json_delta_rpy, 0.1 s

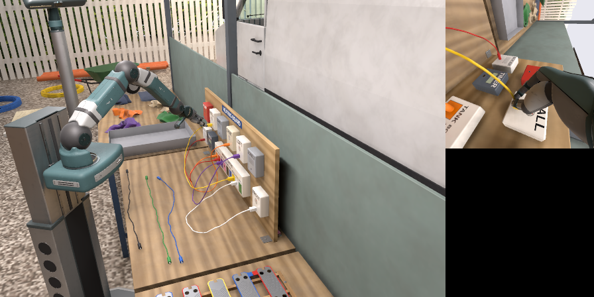R 355 682 287, 70 30 -65, -40 92 -1, 0, tips 14 38 123, 16 54 126, 7 44 63. Base. Camera 941 -1103 964, -24 88 -40, 97 25 -4

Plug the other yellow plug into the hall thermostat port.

{}
